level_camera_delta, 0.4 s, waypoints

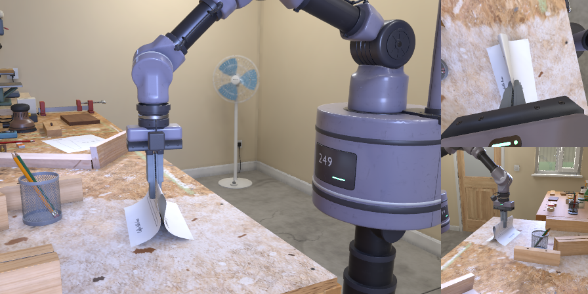R -139 298 876, -1 100 -1, 96 1 28, 2. Camera 368, 0 22 98, 100 0 0

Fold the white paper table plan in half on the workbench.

R496454506501492500498
